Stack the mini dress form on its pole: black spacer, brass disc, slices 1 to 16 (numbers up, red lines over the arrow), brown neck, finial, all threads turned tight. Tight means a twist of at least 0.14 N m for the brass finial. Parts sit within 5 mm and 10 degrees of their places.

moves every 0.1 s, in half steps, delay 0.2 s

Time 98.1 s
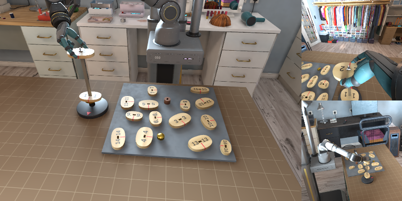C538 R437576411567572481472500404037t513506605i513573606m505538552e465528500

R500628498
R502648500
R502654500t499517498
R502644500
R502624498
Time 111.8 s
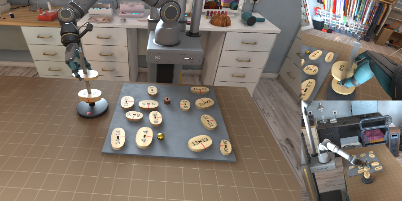C538 R437601411548586486471500404037t513505605i513572605m505538553e464531498

R500546500
R500528500
R500520498
hold
R500508498
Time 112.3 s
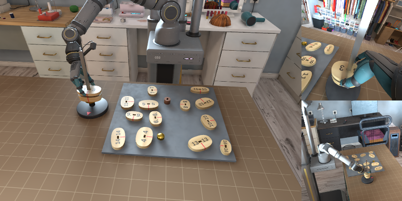C538 R437614411548586486471500404037t513505605i513572605m505538553e461536497

hold
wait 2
R500498498t500509500i501492500
R500494498t499500500i499500500
R500476498t500499500i500501500
R500454500t500499500i500502500
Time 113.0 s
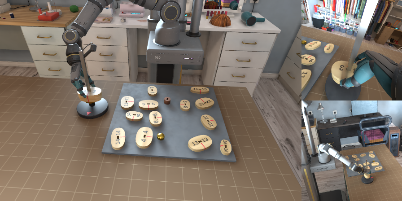C538 R437615411548586486471500404038t513505605i513573605m505538553e461537497

R500418500500502500500t500499500i500502500
R498388502500506500500t500498500i500503500
R498364502500510500500t500494500i500507500m500499504
R498352502500516500500m500498506
R500346502500522500500t500496500i500504500m500499506
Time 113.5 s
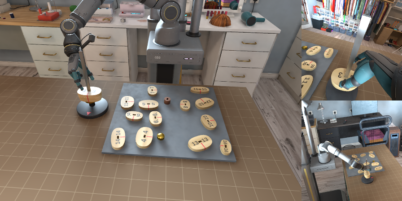C538 R437600411548586484469500405045t512500605i513578606m505537554e465529499

R504346499500528500500m500500505
R519352488500536500500m500501504
R538362473500544500500
R569392453500552500500
R595424436500558500500
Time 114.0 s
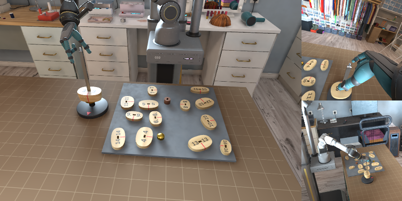C538 R438572409544587476451500413051t512496605i513582606m505537562e479513501

R612466424500560500500
R620500417500560500500
R618532417500556500500
R611558421498550500500
R599584429498540502500
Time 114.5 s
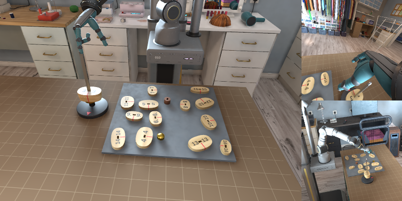C538 R455565397533587464425501434051t512496605i513582606m505537562e496504498

R589604437496532501500
R579620443498522500500
R572628448498516500500
R570632451500512500500
R568630451500510502500
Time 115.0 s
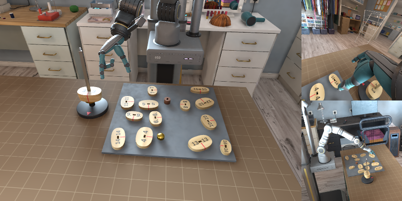C538 R474584384523587456411501455051t512496605i513582606m505537562e511506481

R566628451500510502500
R566628451500512502500
R563630452500516502500
R562628456500520502500
R555614463498522502500
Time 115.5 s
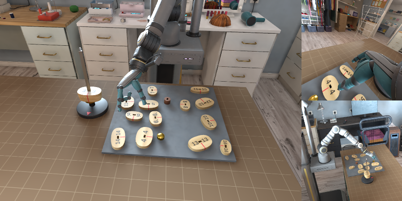C538 R486609374520587455408501461051t512496605i513582606m505537562e529521462

R545594471498520502500
R528562481
hold
R505514497500504500500
R500504500
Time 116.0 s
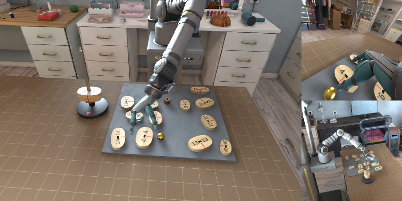C538 R494626369514587452404500472051t512496605i513582606m505537562e542539455

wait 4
R498498502
R496498501
hold
hold
hold
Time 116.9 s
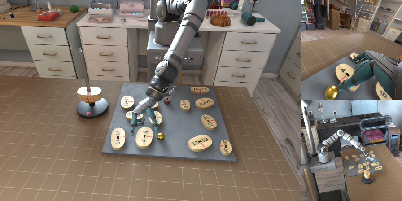C538 R494626369514587452404500473051t512496605i513582606m505537562e542539455

hold
R500512500t500502500i500499500
R500524500t500507501i500493501m500500499
R500534500t500502500i500498500m500499500
R500534500t500507501i500493501m500500499
R498526502t500497499i500503499m500500501
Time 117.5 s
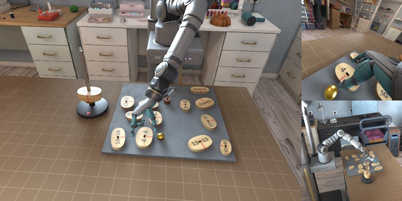C538 R494629369514587452404500473045t513500605i513578606m505537562e542542454

hold
Rt500496499
hold
R500500500
hold
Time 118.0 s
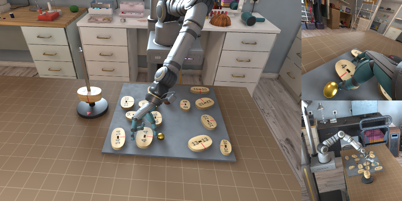C538 R494632369514587452404500473048t513498604i513581605m505537563e543544454

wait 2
R498502500t500506500i500494500
Rt500512500i500488500
R498504500t500504500i500497500
Rt500508501i500493501m500500498
Rt501514500i501487500m500500497
Rt501516500i501483500
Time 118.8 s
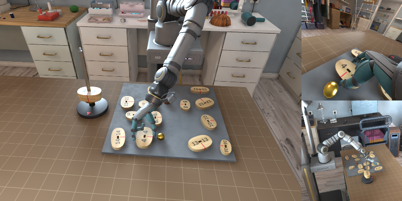C538 R494633369514587452404500473040t513504605i513575605m505537562e543545453

Rt501516499i501483499m500500497
R500496500
R500480500t500516499m500500497
R498456502500504500500
R490422510500516500500
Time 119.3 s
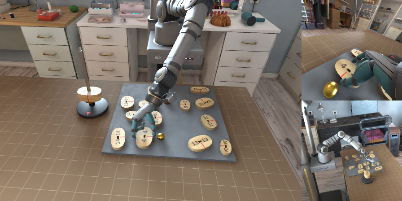C538 R494633369514587452404500473037t513505605i513573606m505537558e543545453

R482394519500532500500m500500498
R476372528500546500500
R471360533500556500500
R468352536500562500500m500500498
R465348538500566500500e507452534
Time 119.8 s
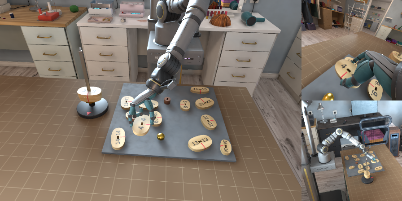C538 R491617371506587450401500488037t512506605i513573606m505537555e545536458

R465348538500566500500
R463348537500566500500
R461348539500568500500
R456352544500570500500
R443366555502572500500
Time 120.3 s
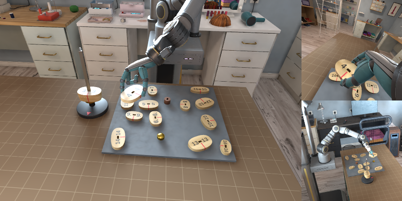C538 R483586379484586452406500533037t512506605i513573606m505537553e546526465

R428386569502574500500
R413416584502576500500
R400446595500574500500
R392470604500572500500
R387486607500568500500
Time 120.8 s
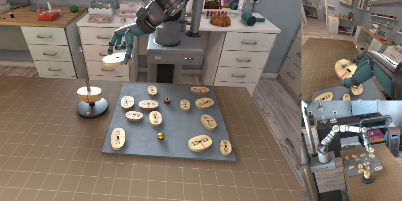C538 R472566390466587464427500569037t512506605i513573606m505537553e541525463

R387494607502566500500
R388498605502564500500
R403500592502556500500
R421500575500546500500
R448500550500530500500
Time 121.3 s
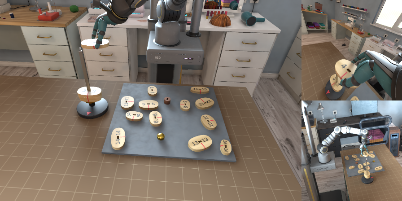C538 R450564410454587482464500593037t512506605i513573606m505537553e531526459

hold
hold
hold
hold
hold
